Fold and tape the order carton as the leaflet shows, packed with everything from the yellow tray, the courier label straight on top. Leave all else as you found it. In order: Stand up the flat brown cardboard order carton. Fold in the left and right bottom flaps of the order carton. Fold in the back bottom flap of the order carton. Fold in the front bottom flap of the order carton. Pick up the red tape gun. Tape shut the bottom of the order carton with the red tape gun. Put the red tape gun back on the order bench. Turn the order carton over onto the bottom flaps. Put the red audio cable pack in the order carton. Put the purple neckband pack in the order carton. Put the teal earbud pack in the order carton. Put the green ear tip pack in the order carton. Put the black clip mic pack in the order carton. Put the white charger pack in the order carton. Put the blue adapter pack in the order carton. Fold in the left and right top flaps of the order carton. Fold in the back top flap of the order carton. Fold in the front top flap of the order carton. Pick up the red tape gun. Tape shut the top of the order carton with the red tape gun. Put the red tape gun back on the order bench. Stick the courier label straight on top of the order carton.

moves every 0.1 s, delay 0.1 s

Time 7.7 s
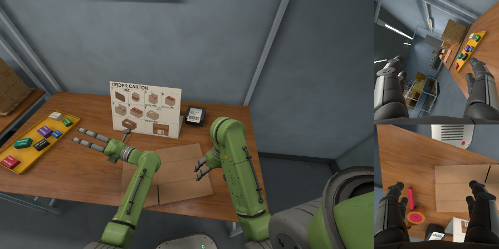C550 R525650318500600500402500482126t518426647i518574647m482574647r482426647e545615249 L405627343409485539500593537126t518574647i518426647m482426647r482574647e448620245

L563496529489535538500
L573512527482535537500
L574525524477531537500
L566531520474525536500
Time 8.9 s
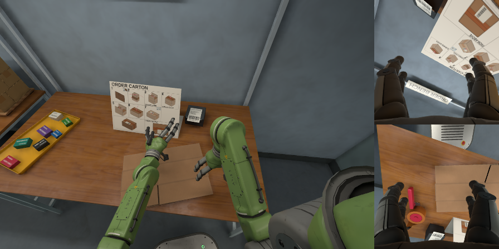C550 R525649318500600500402500482126t518426647i518574647m482574647r482426647e545614249 L469648372515512598413548507126t518574647i518426647m482426647r482574647e447618238

L523503503484516511500
L513502499483514504500
L500500496482509496500e499499510
L489498494481505488500e498501509
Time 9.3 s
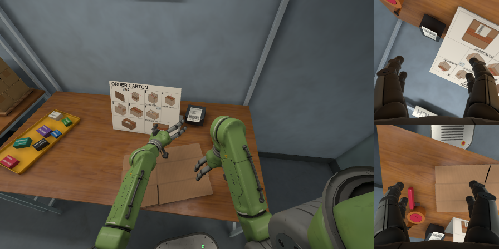C550 R525649318500600500402500482126t518426647i518574647m482574647r482426647e544614249 L477650373531537588410541515126t518574647i518426647m482426647r482574647e447617242

L482493492481503483500
L480488489481502481500
L480484486482502481500
L480482484484503483500
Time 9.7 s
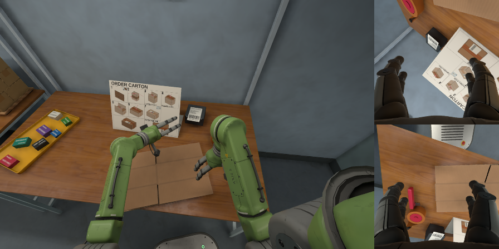C550 R525648318500600500402500482126t518426647i518574647m482574647r482426647e545613249 L470646369546549574424565504126t518574647i518426647m482426647r482574647e446615246

L480480482487503485500
L480479479488504487500
L479479477489505489500
L478479477491505492500
